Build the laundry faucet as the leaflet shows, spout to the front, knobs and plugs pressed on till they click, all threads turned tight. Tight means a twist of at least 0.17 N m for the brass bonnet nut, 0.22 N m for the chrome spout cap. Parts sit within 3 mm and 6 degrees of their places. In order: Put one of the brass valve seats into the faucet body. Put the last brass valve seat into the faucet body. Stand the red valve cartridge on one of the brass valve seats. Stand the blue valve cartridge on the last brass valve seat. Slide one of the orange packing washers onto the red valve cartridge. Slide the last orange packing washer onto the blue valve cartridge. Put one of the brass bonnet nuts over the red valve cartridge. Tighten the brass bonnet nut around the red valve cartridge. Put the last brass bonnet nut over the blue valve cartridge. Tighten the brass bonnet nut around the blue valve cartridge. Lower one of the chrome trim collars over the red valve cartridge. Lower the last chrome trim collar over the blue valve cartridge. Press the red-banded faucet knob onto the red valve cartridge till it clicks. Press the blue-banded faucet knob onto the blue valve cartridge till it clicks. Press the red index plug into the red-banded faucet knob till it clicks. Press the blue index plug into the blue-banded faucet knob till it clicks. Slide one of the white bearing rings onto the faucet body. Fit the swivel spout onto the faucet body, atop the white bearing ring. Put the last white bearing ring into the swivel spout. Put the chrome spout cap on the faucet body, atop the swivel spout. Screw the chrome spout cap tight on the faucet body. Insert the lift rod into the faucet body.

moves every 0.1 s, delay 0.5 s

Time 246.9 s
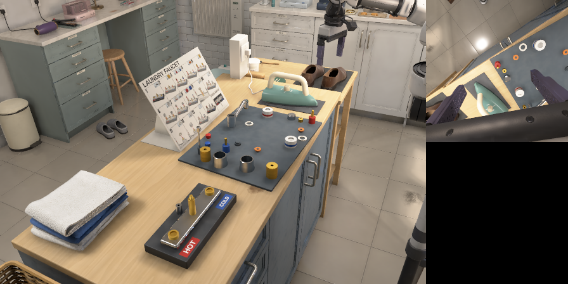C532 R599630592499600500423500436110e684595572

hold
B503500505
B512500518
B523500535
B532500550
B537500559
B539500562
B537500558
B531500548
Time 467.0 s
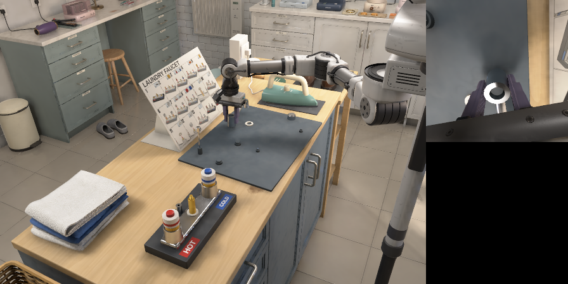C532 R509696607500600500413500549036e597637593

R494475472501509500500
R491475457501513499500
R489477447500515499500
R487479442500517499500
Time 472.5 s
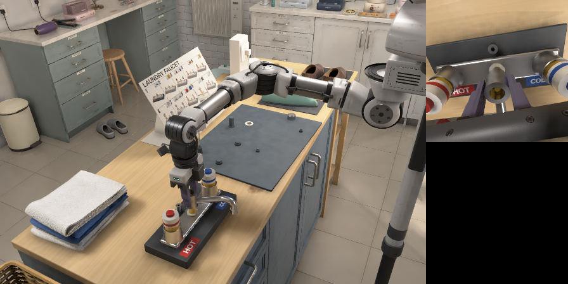C532 R471681467503600498544501590036e530620534

R500505500
R500505500
R500505500
R500505500
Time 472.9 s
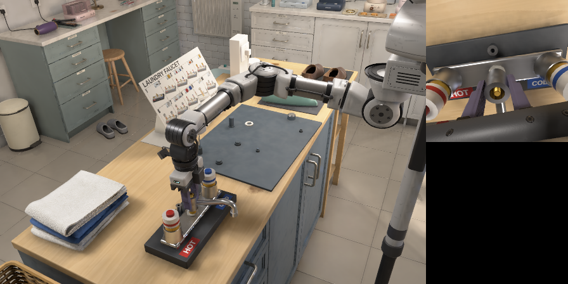C532 R471683467503600498544501590036e530621534

R500504500
hold
hold
R500501500500500500510
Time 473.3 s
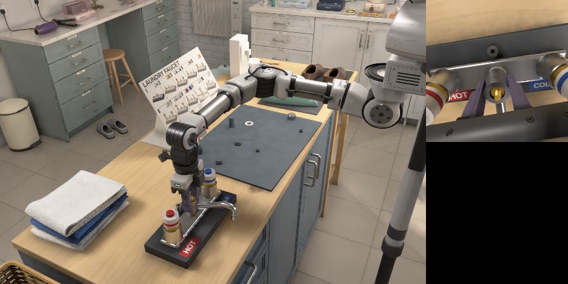C532 R471685467503600498544501590036e530622535

hold
hold
hold
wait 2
R500494500
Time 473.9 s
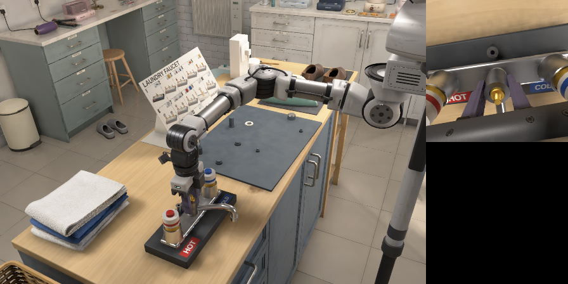C532 R471687467503600498544501590036e530623535

R500483500
R501469504
R503455511
R508452524
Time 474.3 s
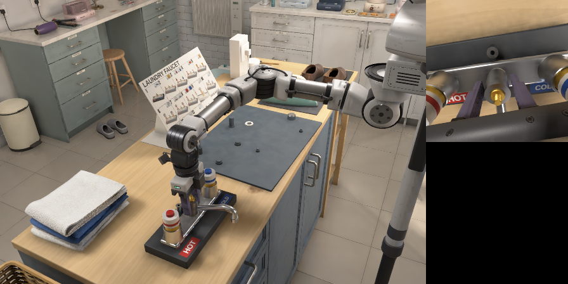C532 R471687467503600498544501590046e530623535

R514461540
R518474552500501500500
R519484558e529495549
R520493561e532499548
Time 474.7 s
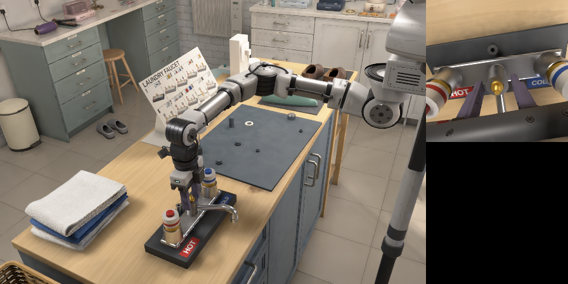C532 R471680468503600498543501590046e531619535

R521499562501501499500e535500546
R521503562
R521506561500501500500
R521509561500501500500
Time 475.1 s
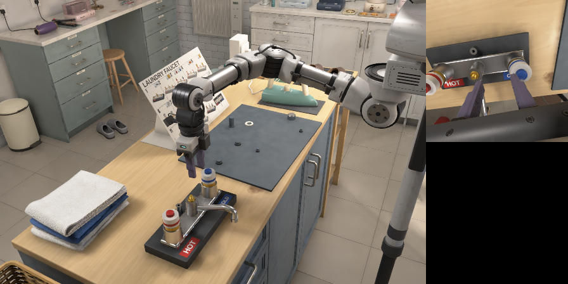C532 R478663483502600497544501590046e539610548

R521511560
R521513560501501500500
R520514560
R520515559
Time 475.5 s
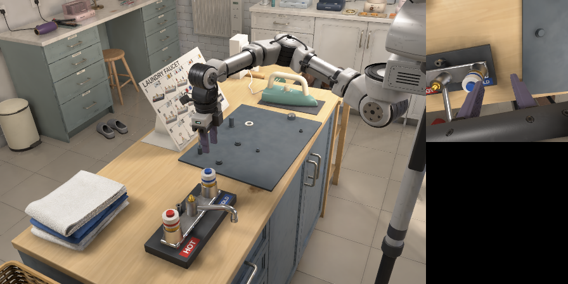C532 R488662509502600498545501589046e555610568

R520516559500501500500
R520518558e541515517
R520519558e536516513
R520521558501501500500
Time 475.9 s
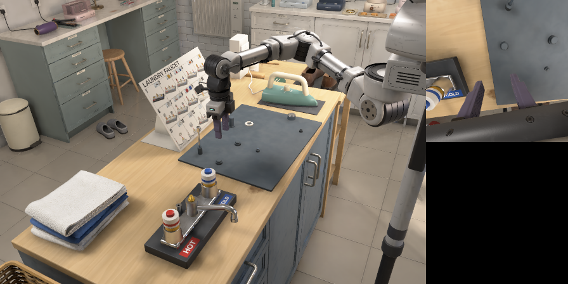C532 R498666535501600498546501589046e574613582

R519522557
R519523556501501501500
R519525556
R518527553
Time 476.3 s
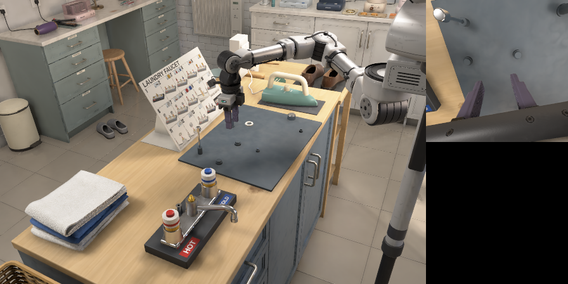C532 R508673561501600498547501588046e593618590

R516528547500501500500
R513525537
R508520524
R504514513
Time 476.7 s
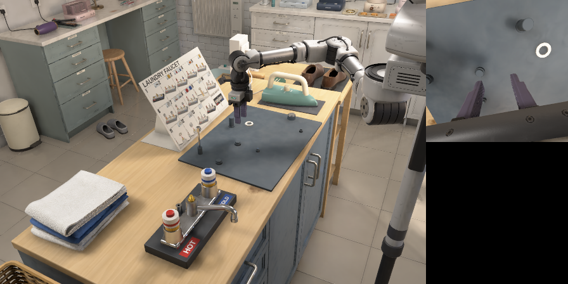C532 R518683586500600499548500588046e607624593

R501509505
R500505501
R500502500
hold
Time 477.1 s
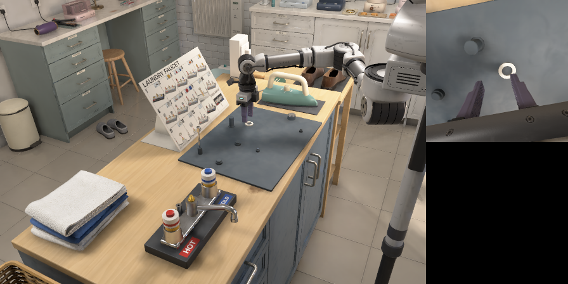C532 R526695606500600499549501587046e615630594

hold
R501507500
R501512500
R501509500
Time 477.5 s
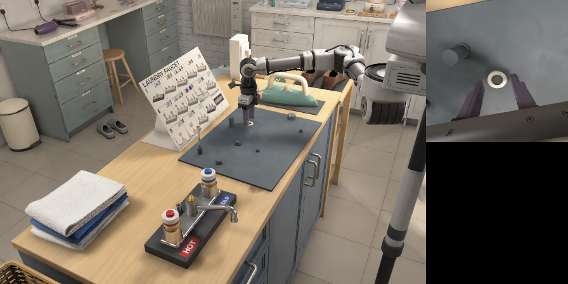C532 R527699609500600499549500587046e615632594

R500503500
hold
hold
R500500500500500500460
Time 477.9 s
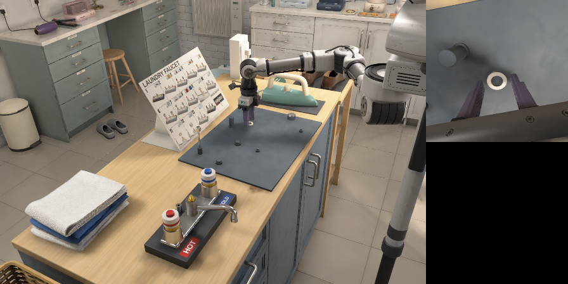C532 R528701609500600500549500587046e615633594

R500500500500500500460
R500500500500500500460
R500500500500500500462
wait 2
R499494499
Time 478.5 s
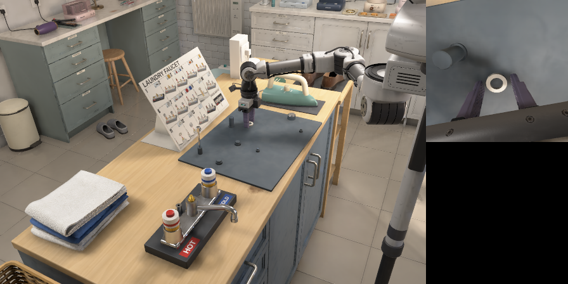C532 R528703609500600500549500587046e615634594

R499483497
R495472487
R490466470
R485465455500500500500
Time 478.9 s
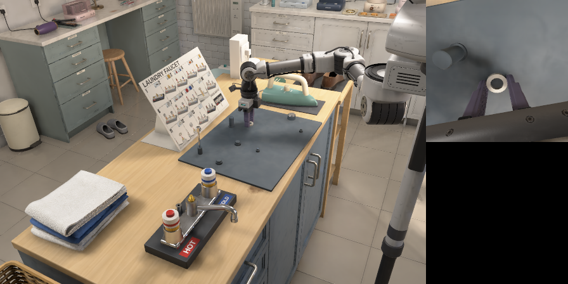C532 R528703609500600500549500587033e615634594

R482469447
R480474443
R480478441
R480481440
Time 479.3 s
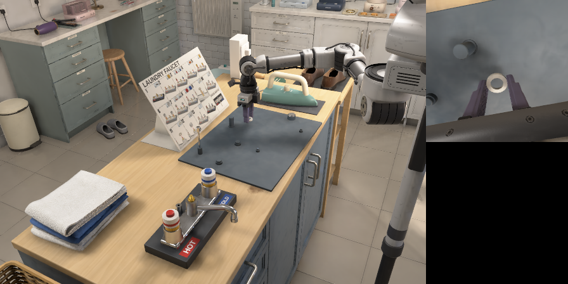C532 R526694605500600500549500587033e615630594

R479482439
R479484439
R479485439500500500500e460492486
R479486439e456494482
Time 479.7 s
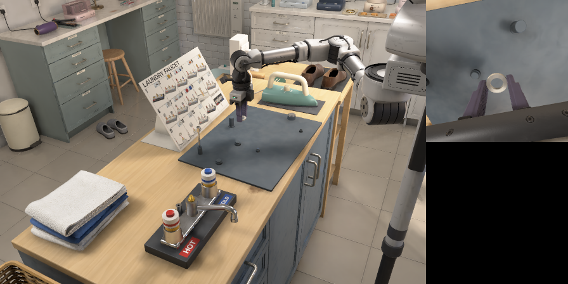C532 R517681582500600500549500587033e607622593

R478488439
R478489438
R479490438
R478492438
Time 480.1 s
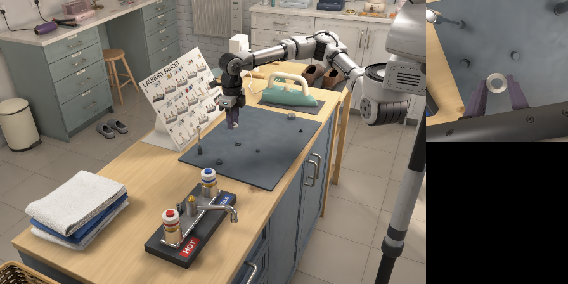C532 R506673556500600500549500587033e592616590

R478493438
R478495437
R479496437
R479499437
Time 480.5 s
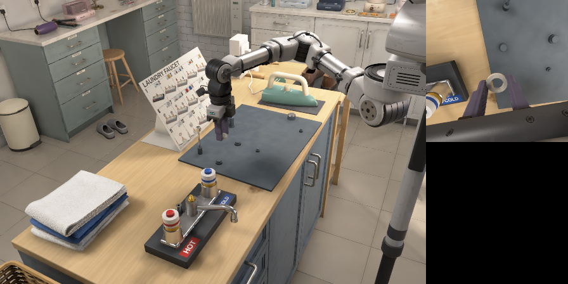C532 R496668529500600500549500587033e572613581

R478502437
R479508441
R481515446500500501500
R486520460
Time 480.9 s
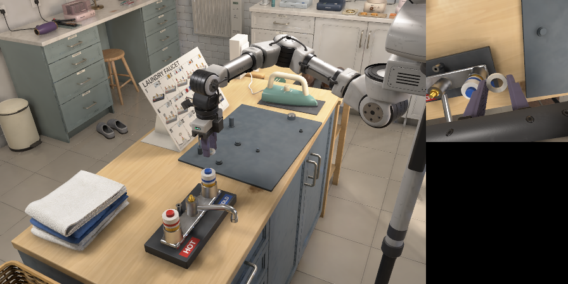C532 R485665502501600500549500587033e552610565

R492522479
R497519493
R499513499
R500506500
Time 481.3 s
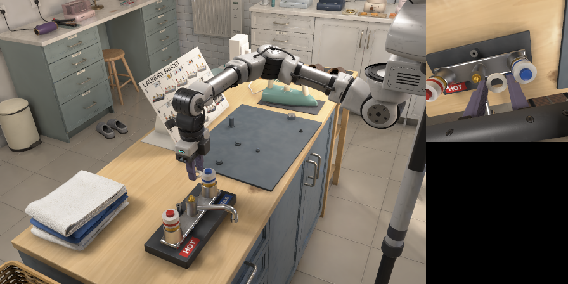C532 R475667476501600500549500587033e537611544

R500502501
hold
hold
hold
